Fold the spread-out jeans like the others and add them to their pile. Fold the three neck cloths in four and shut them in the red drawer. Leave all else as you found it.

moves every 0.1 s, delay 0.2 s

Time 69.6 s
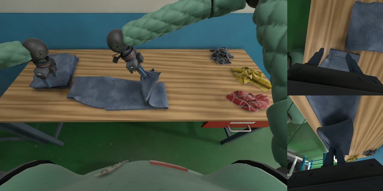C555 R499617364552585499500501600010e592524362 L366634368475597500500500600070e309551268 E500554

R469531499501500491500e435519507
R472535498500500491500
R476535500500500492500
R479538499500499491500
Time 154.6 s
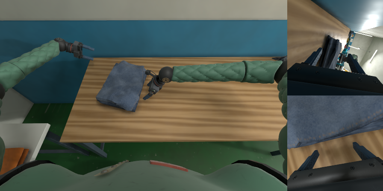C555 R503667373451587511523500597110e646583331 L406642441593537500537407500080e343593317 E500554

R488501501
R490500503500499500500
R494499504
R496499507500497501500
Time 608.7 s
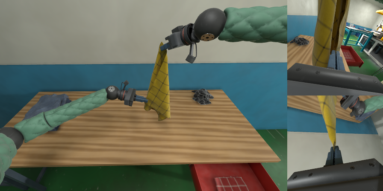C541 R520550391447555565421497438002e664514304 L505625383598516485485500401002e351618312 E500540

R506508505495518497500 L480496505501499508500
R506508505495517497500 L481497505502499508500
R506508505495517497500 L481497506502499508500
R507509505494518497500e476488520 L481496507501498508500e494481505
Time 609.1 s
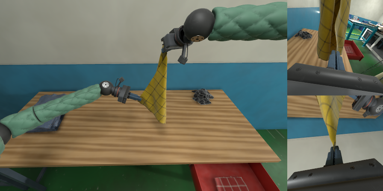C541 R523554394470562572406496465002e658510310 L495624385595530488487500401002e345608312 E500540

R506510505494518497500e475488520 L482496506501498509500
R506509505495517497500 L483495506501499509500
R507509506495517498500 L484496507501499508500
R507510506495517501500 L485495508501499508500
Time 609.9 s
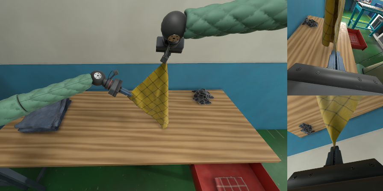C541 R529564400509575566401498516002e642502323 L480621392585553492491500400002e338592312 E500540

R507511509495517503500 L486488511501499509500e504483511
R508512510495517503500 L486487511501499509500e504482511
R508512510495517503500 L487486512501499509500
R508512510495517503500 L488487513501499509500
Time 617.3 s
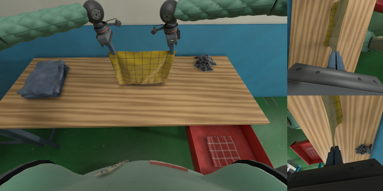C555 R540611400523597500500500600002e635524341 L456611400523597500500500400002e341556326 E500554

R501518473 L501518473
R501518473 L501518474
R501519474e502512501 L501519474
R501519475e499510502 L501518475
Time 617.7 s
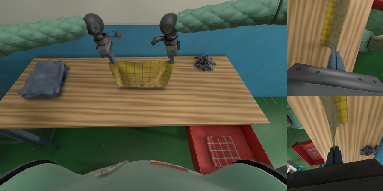C555 R540619389523597500500500600002e638528340 L456620388523597500501500400002e337558321 E500554

R501519475 L500519475
R501520475 L501520475
R501520475 L502520475
R501520475 L501520475
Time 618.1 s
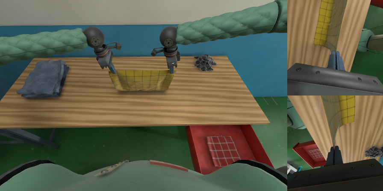C555 R541628378523597500500500600002e640531339 L456628378523597500501500400002e334562317 E500554

R502520476 L500520476e499509496
R502521476 L501521476e499507497
R501522476 L501521477
R501522477e498515503 L501522476
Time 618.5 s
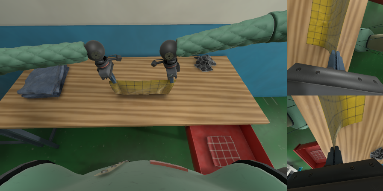C555 R541637368523597500500500600002e642537339 L456638368523597500501500400002e331566314 E500554

R501521478e498513503 L501521478
R500517482e498512503 L501516483
R500512487e497510503 L501512487
R501506492e498507502 L501506493
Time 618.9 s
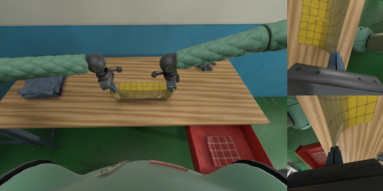C555 R541647359523597500500500600002e642542339 L457648359523597500500500400002e330570311 E500554

Re497503502
L501498499
hold
hold
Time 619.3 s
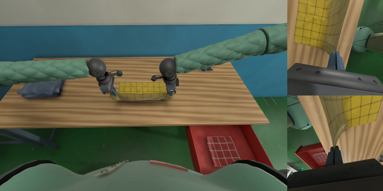C555 R541650356523597500500500600002e642545340 L457651357523597500501500400002e330572310 E500554

hold
hold
L500498498
hold
hold
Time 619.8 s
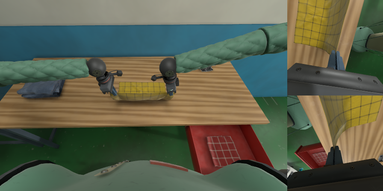C555 R541650356523597500500500600002e642544340 L457650356523597500500500400002e329572310 E500554

hold
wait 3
R500497505 L501497507
R499496512499500500500 L500496515499500501500
R499496519497500500500 L500496523497500501500
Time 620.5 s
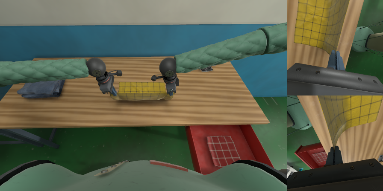C555 R541650357523597500500500600002e642544340 L456650357523597500500500400002e329572310 E500554

R500497524497500500500 L500496529497500500500
R500497527497500500500 L500497532497499500500
R499498526497500500500e489502508 L500498530497499500500
R499501524496500500500e488502509 L500501527496500500500
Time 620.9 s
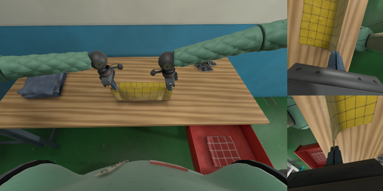C555 R540649366523597496500504600002e640544341 L456649368522597496500496400002e332571314 E500554

R500505524495500500500e486507510 L500505525495500500500
R501512525495500500500e484512511 L500511526495500500500
R501518525495500501500e483515512 L501517525495500500500e520508520
R501522524495500501500 L500522524495500500500
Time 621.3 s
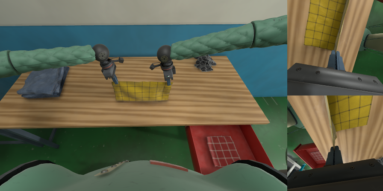C555 R540651378523597489500511599002e636544344 L456651380523597489501489401002e337572319 E500554

R501525523495500500500 L501524523495500500500
R501526521495500500500 L501525521495500500500
R501524521495500500500 L501523521495500500500
R500521520495500500500 L500521519494499501500
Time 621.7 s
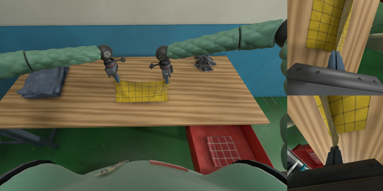C555 R540661388523595481500520598002e630551347 L456661391523596481500481402002e344576326 E500554

R500519518494500500500e475520512 L500519518494499501500
R500519517493500500500e475520511 L501518518494500500500
R501519517493500500500e472522512 L501519517493500500500
R501519517494500500500 L500519516493500500500
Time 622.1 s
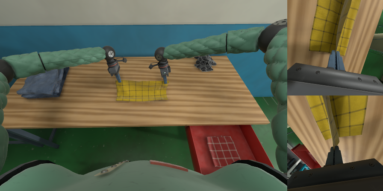C555 R540671397523593472500529596002e622559351 L456671400523593472501471404002e353582331 E500554

R501518516494500500500 L501518516494500500500
R500517514493500500500 L501517514494500500500
R501516512493500500500 L500516512493500501500e533513517
R500514511494500500500 L500514511493500501500e534513517
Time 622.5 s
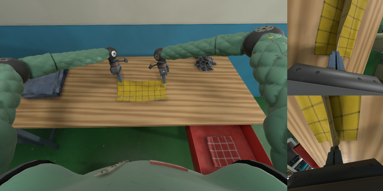C555 R540680404523590462500539592002e614566354 L456680407523590463501462408002e362587336 E500554

R501513509494500500500 L501512510494500500500e533514515
R501512508494500500500 L501512508494500500500
R501512507494500500500 L500511508494500500500
R501511507494500500500 L501510507493500500500
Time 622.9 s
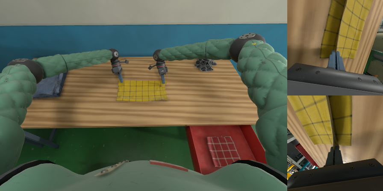C555 R540687409523585453500548587002e605574356 L455687412523585453501452412002e372592341 E500554

R500509506494500500500 L500509505494500501500
R500506504495500500500 L501506503495500501500
R500504501496499500500 L500503502497500500500
R501501499 L500501500
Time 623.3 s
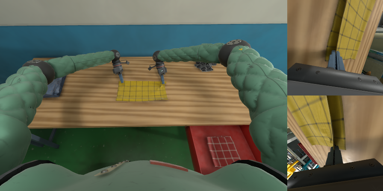C555 R540692413523580445500557582002e597581357 L455692415523580445501443418002e381596344 E500554

L500499499499500500500
hold
hold
hold
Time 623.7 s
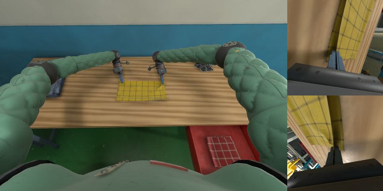C555 R540693413523579443499559581002e595583357 L455693416523579443501441419002e384598345 E500554

hold
R501499499500500500510 L501499498501500500510
R501499499500500500507 L501498498501500500507
L500498499
hold
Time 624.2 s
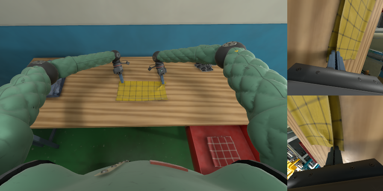C555 R540693413523579443499559581002e594583357 L456693416523579443500442419011e384598345 E500554

hold
hold
R500498499500500500507 L501498499500500500507
hold
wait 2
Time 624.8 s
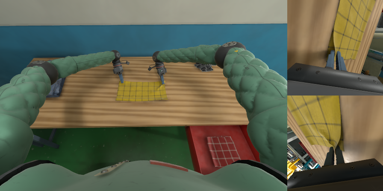C555 R540693413523579443499559581008e594583357 L455693416523579443500442419007e384598345 E500554

R501499499500500500503 L500499499500500501503
R501498502 L500498502
R501498506 L501497506500500500500
R501496510 L501495511
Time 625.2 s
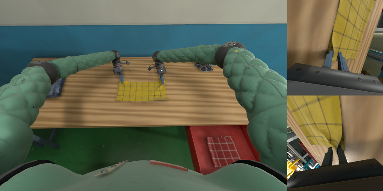C555 R540693413523579443499559581017e594583358 L455693416523579443501442419017e384598345 E500554

R501492514 L500492514
R500487516e473503505 L500487515
R501484515501500500503 L501483515500500500503e528496513
R500488509 L501488509
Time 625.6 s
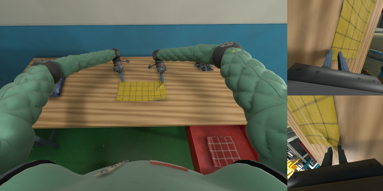C555 R540691418523579443499559581018e591583358 L455691421523579443501441419017e388598347 E500554

R501495502500500500500
hold
L500498499
hold
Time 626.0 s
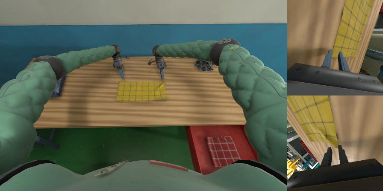C555 R539687422523579443499559581021e588581359 L455687425523579443500441419020e391595349 E500554

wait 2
R500496496502503499500 L501496499501497502500
R500492494505507498504 L502493500502495505504
R499488491508510497500 L503489502503492507500
R498486489509513497507 L506487502504489508505
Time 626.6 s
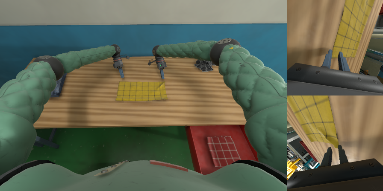C555 R540687422523579443501558581021e589580359 L456687425523579444502442419020e390594349 E500554

R497486487510515496500 L507487502505488509500
R496487487510515496504e514489497 L507489502504488509503
R495488487510514497500e513489497 L507489502504488509500
R494489486510514497503e512492497 L508490502504488509504
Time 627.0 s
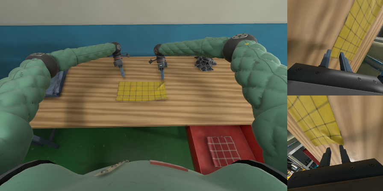C555 R538682418517585451520546587028e601574357 L457682427521585452521448417028e386590349 E500554

R493490486510515496500e511493496 L510491501504488509500
R493492485510515496503e507494498 L510492501504489509503
R493493484510514496500 L510493501504489509500
R493494484510514496504 L510495500504488509503e515494508
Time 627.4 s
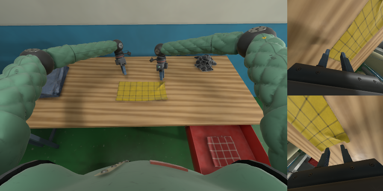C555 R536678412512592462541530586035e610566355 L461679428517590460543457421035e384585350 E500554

R492496484509515497500 L510497500504487509500
R491497483509515498503 L512497501504487508504
R488499479507516499500 L514499498504486506500
R484500476506517500504e498502501 L517498497505484505503
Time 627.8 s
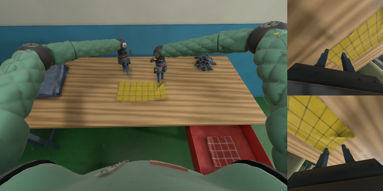C555 R532676406511596474561515578042e616561353 L465677429511594469562469428041e385581352 E500554

R481500473506517500500 L518499495505483505500
R478500471506517500503 L521499494505483505504
R475500470506517500500 L522499493504483505500e518502507
R475500471505517500504 L522500492504483505503e518501507
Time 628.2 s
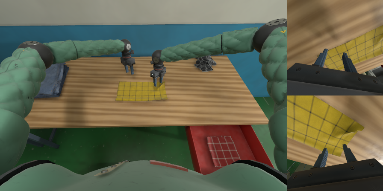C555 R525676396506598482579506561049e618559352 L472677428508597477580480444048e386579352 E500554

R474501473505517500500 L523500491505484504500e517501507
R473502475506517500504 L522501490505484504504
R475501479506517500500 L521499490504483505500
R477502482506517501500e484508506 L519500490504483505503
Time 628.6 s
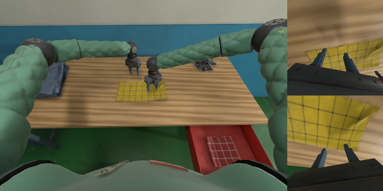C555 R514677384502599489592502539056e617559353 L482678425506599486593489465055e389577355 E500554

R478503488505516501500 L516501491504484504500
R480503493504515500500 L514502491504486504500
R484506499503510500500 L512505491502489503500
R486509504501505500503 L510508491501492501500
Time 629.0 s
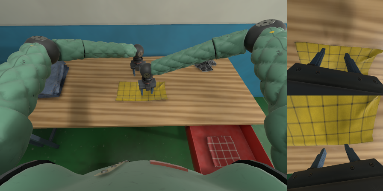C555 R503679377500600498599500515060e611561356 L490679422502600493599498489062e393576356 E500554

R490509506500503500500 L507509492500495500500
R493506506500502500500 L505506494500497500500
R496503502 L502502496
hold
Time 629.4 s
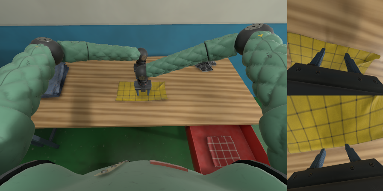C555 R498682378500600500600500504063e605565357 L495682418500600495600500502062e396578357 E500554

hold
hold
hold
hold
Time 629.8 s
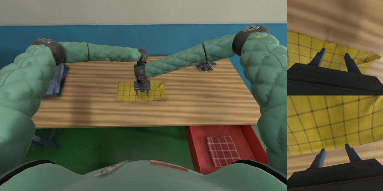C555 R497684379500600500600500503063e604566358 L495683418500600495600500503062e397579357 E500554

hold
hold
R500498499
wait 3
R498507499500501500500 L500507498e511507502
R497515498 L500515497500501500500
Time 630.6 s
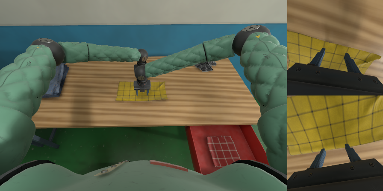C555 R497683379500600500600500503063e604566358 L495683418500600495600500503062e397579357 E500554

R498517498500502500500e491514501 L500517496500502500500
R498514498 L500514497
R498513498501502500500 L500512497501502500500
R499511498 L500510498
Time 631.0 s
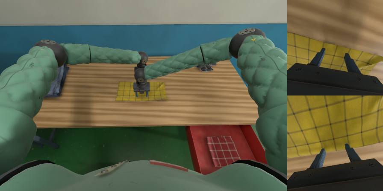C555 R496689379500600500600500502063e602570358 L495689417500600495600500502062e398581357 E500554

R499507498500501500500 L500507498500501500500
R500505498 L500505498
R500505499 L500504499500501500500
R500504499500500500497 L500504499
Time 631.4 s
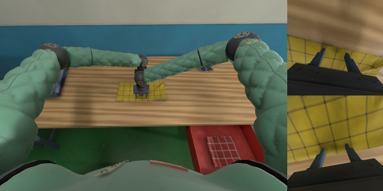C555 R495694379500600500600500500063e601573358 L495694416500600495600500500062e399584356 E500554

R500502499500500500509 L500502499
R501502499500500500490 L500503499
hold
hold
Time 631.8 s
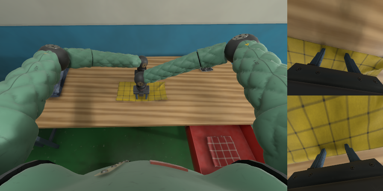C555 R495696379500600500600500499060e601575358 L495696416500600495600500499062e399585356 E500554

R500502499500500500503 L500503499500500500493
hold
hold
hold
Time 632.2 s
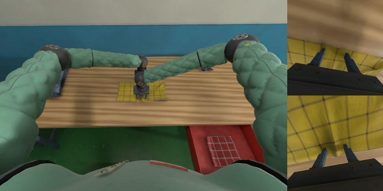C555 R495696380500600500600500499053e601575358 L495696417500600495600500499059e400586357 E500554

R500501499500500500494 L500503499500500500494
hold
hold
hold
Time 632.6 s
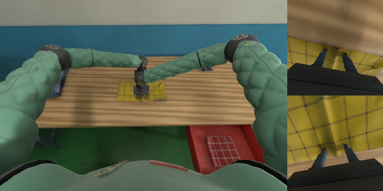C555 R495696380500600500600500499056e601575358 L495696417500600496600500499050e400585357 E500554

hold
hold
R501501499500500500493 L500502498499500500493
hold
hold
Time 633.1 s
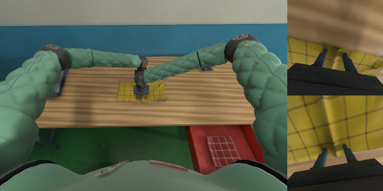C555 R495696380500600500600500499050e601575358 L495696417500600496600500499050e400585357 E500554

hold
R500501498500500500494 L500502498500500500494
hold
hold
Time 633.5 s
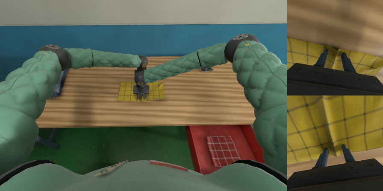C555 R495696379500600500600500499043e601575358 L496696417500600495600500499043e400585357 E500554

hold
R500501499500500500493 L500502499500500500493
hold
hold
hold
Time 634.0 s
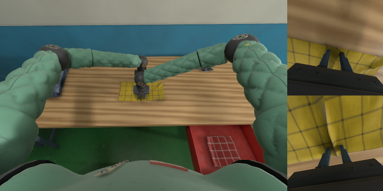C555 R495696379500600500600500499031e601575358 L496696417500600495600500499031e400585357 E500554

R501501498500500500494 L500502498500499500493
hold
hold
R500501499
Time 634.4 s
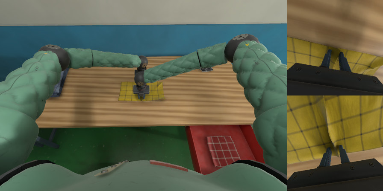C555 R495696379500600500600500499025e601575358 L496696417500600495600500499025e400585357 E500554

R500501499500500500493 L500502498500500500494
hold
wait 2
R501501498500500500494 L500502498499500500492
hold
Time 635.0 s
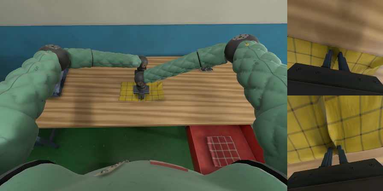C555 R495696379500600500600500499019e601575358 L496696417500600496600500499020e400585356 E500554

hold
hold
R500501498500500499493 L500502499500500500493
R500501498500500499493 L500502499500500500493
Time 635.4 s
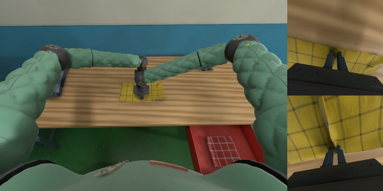C555 R495696379500600500600500499013e601575358 L496695417500600495600500499013e400585356 E500554

hold
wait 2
L500502499500500500490
hold
hold
